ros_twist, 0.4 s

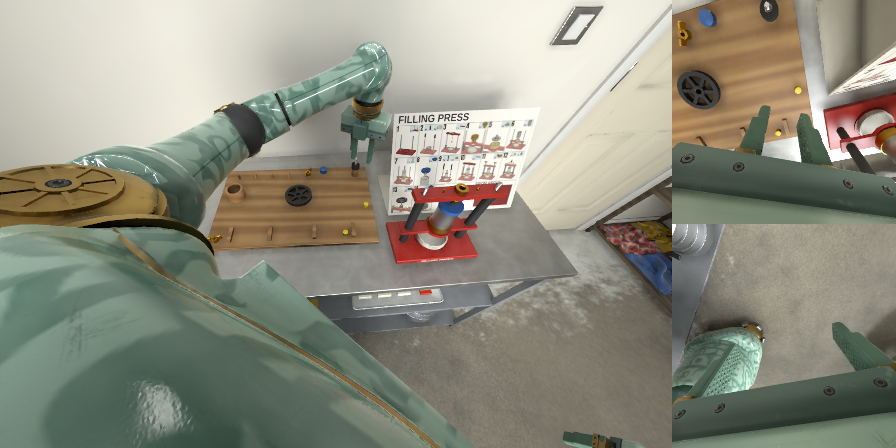R 351 -449 753, 0 0 -100, 0 -100 0, 110. L 550 320 995, -1 0 -100, 28 -96 0, 34. Base. Head 40 55. Camera 112 46 1391, 44 37 -82, 64 -77 0

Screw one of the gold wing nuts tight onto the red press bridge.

right_twist: {linear: {x: 0.000, y: 0.000, z: 0.000}, angular: {x: 0.00, y: 0.00, z: 0.00}}
right_gripper: {position: 0.110}
left_twist: {linear: {x: -0.014, y: 0.218, z: -0.077}, angular: {x: -0.01, y: -0.01, z: -0.07}}
left_gripper: {position: 0.034}
cmd_vel: {linear: {x: 0.000, y: 0.000}, angular: {z: 0.000}}
head: {pan: 0.00, tilt: 0.00}
